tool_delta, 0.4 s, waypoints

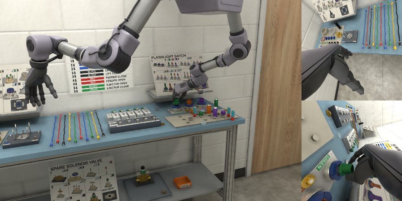R 155 450 1566, -28 79 54, -94 -11 -33, 17, tips 14 23 124, 22 66 125, 5 45 63, -12 43 56, -28 40 51. L -431 260 963, 32 93 -19, 78 -37 -51, 96, tips 15 12 123, 26 -105 124, 5 -106 125, -16 -106 122, -40 -102 103. Base. Camera 1402, -1 28 96, 100 3 0

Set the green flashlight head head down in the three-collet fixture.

R500498503502499502485t501511498i499490497m500500500r500500500l500500500 L500500500 B500500500
